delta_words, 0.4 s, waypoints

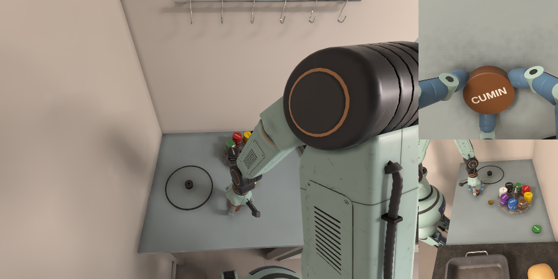R 110 678 254, 0 100 0, -100 0 -4, 45, tips 0 -30 146, 27 15 145, -26 14 145. Base. Camera 692, 0 74 68, 100 0 0

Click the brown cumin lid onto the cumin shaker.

R right 2 up 27 away 2 tipaway 0 close 16t500530485i463479477m537480477 B500500500
